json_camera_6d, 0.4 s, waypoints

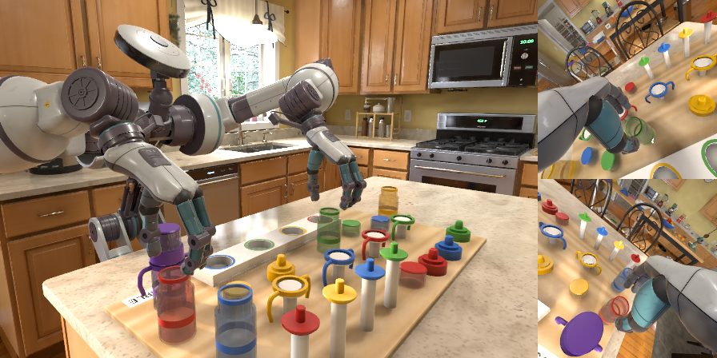R -144 110 543, 0 98 21, 83 12 -54, 66, tips 21 14 153, 34 101 155, 9 101 154. L 148 44 862, -1 98 22, -74 -15 66, 67, tips 21 -14 153, 34 -101 155, 9 -101 154. Base. Camera 373, 0 -98 -21
{"right": {"position": [-0.144, 0.110, 0.543], "rotation": [0.558, -0.176, 0.811, 0.830, 0.122, -0.544], "gripper": 0.066, "thumb": [0.021, 0.014, 0.153], "index": [0.034, 0.101, 0.155], "middle": [0.009, 0.101, 0.154]}, "left": {"position": [0.148, 0.044, 0.862], "rotation": [-0.672, 0.157, -0.723, -0.740, -0.149, 0.656], "gripper": 0.067, "thumb": [0.021, -0.014, 0.153], "index": [0.034, -0.101, 0.155], "middle": [0.009, -0.101, 0.154]}, "base": [0.000, 0.000, 0.000]}

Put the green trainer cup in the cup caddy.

{"right": {"position": [-0.144, 0.110, 0.543], "rotation": [0.558, -0.176, 0.811, 0.830, 0.123, -0.544], "gripper": 0.067, "thumb": [0.022, 0.014, 0.153], "index": [0.034, 0.101, 0.155], "middle": [0.009, 0.102, 0.155]}, "left": {"position": [0.148, 0.071, 0.868], "rotation": [-0.672, 0.156, -0.724, -0.740, -0.141, 0.657], "gripper": 0.054, "thumb": [0.021, -0.021, 0.153], "index": [0.034, -0.095, 0.155], "middle": [0.009, -0.094, 0.155]}, "base": [0.000, 0.000, 0.000]}
